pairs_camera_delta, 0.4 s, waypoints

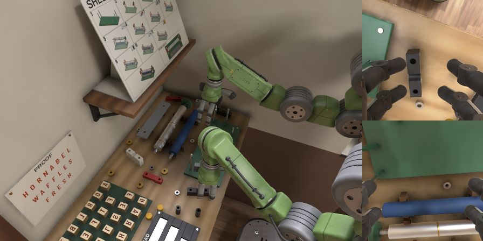R 117 -32 1038, -2 70 71, -45 63 -64, 103, tips 18 -60 146, 18 60 147, -18 60 147, -18 -60 147. L 85 234 879, -4 69 72, -10 72 -69, 46, tips 18 35 146, 18 -27 147, -18 -27 147, -18 27 147. Base. Camera 1678, 2 -71 -71

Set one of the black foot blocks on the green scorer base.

R: position x=+0 y=+0 z=+0 grip=+1 thumb thumb_x=+0 thumb_y=+0 thumb_z=+1 index index_x=+0 index_y=+0 index_z=+0 middle middle_x=+0 middle_y=+0 middle_z=+0 ring ring_x=+0 ring_y=+0 ring_z=+0 | L: position x=-20 y=-7 z=+16 rotation rx=-1.0 ry=-1.8 rz=-3.5 grip=-27 thumb thumb_x=+0 thumb_y=-11 thumb_z=-1 index index_x=+0 index_y=+11 index_z=-3 middle middle_x=+0 middle_y=+11 middle_z=-3 ring ring_x=+0 ring_y=-11 ring_z=-3 | base forward=+0 left=+0 turn_left=+0.0
